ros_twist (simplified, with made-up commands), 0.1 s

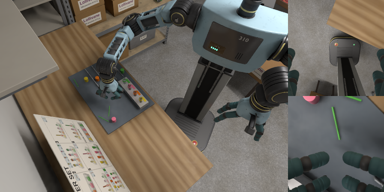R 414 -419 69, 9 5 -99, 29 -96 -2, 15, tips 19 -15 109, 19 16 109, -19 15 109, -19 -15 109. L 434 126 370, 0 0 -100, 0 -100 0, 112, tips 19 66 131, 19 -66 131, -19 -66 131, -19 66 131. Base. Camera 830 -38 965, -48 -22 -85, -48 88 4

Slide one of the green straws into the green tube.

right_twist: {linear: {x: 0.022, y: -0.013, z: -0.109}, angular: {x: -0.10, y: 0.16, z: 0.28}}
right_gripper: {position: 0.015}
right_thumb: {thumb_x: 0.000, thumb_y: 0.000, thumb_z: 0.000}
right_index: {index_x: 0.000, index_y: 0.000, index_z: 0.000}
right_middle: {middle_x: 0.000, middle_y: 0.000, middle_z: 0.000}
right_ring: {ring_x: 0.000, ring_y: 0.000, ring_z: 0.000}
left_twist: {linear: {x: 0.000, y: 0.000, z: 0.000}, angular: {x: 0.00, y: 0.00, z: 0.00}}
left_gripper: {position: 0.112}
left_thumb: {thumb_x: 0.000, thumb_y: 0.000, thumb_z: 0.000}
left_index: {index_x: 0.000, index_y: 0.000, index_z: 0.000}
left_middle: {middle_x: 0.000, middle_y: 0.000, middle_z: 0.000}
left_ring: {ring_x: 0.000, ring_y: 0.000, ring_z: 0.000}
cmd_vel: {linear: {x: 0.000, y: 0.000}, angular: {z: 0.00}}
